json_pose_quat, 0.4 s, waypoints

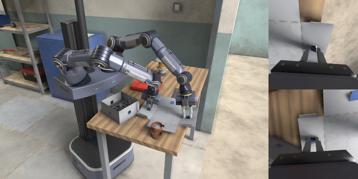R 488 83 25, -27 11 -96, 90 39 -21, 15. L 706 171 25, 27 -11 -96, 90 39 21, 26. Base. Camera 1173 -699 742, -63 60 -49, 70 71 -3
{"right": {"position": [0.488, 0.083, 0.025], "rotation": [0.144, -0.553, -0.820, 0.029], "gripper": 0.015}, "left": {"position": [0.706, 0.171, 0.025], "rotation": [0.146, 0.553, 0.820, 0.030], "gripper": 0.026}, "base": [0.000, 0.000, 0.000]}

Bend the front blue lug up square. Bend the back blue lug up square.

{"right": {"position": [0.487, 0.083, 0.024], "gripper": 0.000}, "left": {"position": [0.706, 0.170, 0.025], "gripper": 0.000}}
